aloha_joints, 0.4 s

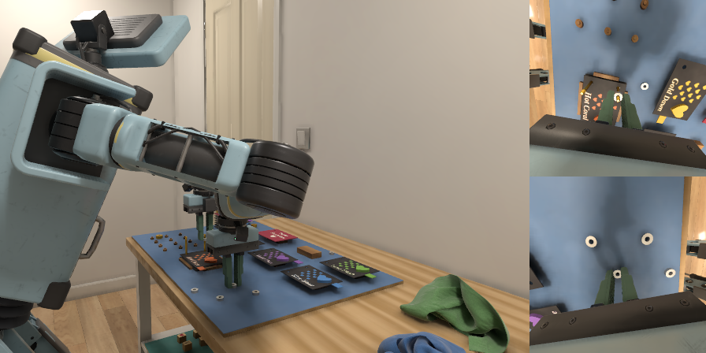R joints 98 52 -98 130 68 -81 -9, 353 -206 23, 0 0 -100, -100 1 0, 13. L joints 104 22 -95 114 78 -86 3, 386 40 68, 0 0 -100, 100 0 0, 14. Torso joints 427. Base. Camera -22 -947 358, 52 85 -11, 85 -53 1
[1.823, 0.376, -1.653, 1.985, 1.364, -1.504, 0.050, 0.13, 1.707, 0.915, -1.712, 2.272, 1.187, -1.408, -0.163, 0.12, 0.427, 0.000, 0.000, 0.000]

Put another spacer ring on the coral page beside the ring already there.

[1.771, 0.374, -1.691, 1.957, 1.298, -1.466, 0.038, 0.00, 1.706, 0.914, -1.713, 2.271, 1.185, -1.407, -0.163, 0.00, 0.427, 0.000, 0.000, 0.000]
